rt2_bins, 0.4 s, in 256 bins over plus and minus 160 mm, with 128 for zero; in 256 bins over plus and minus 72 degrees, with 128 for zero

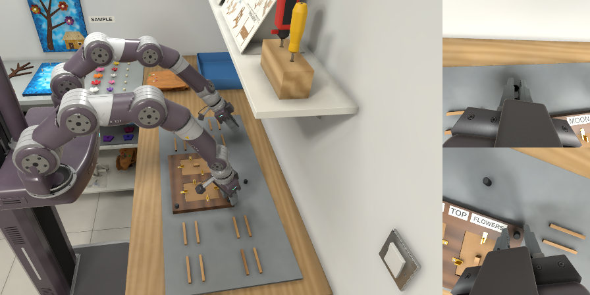R 588 -131 842, 24 13 -96, 51 -86 1, 32. L 677 238 876, 58 -12 -81, -21 -98 0, 13. Base. Camera 398 -914 1709, 15 77 -62, 99 -16 3

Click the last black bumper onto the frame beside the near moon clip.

0 149 151 150 131 124 120 167 85 79 135 127 128 83 255 128 128 128
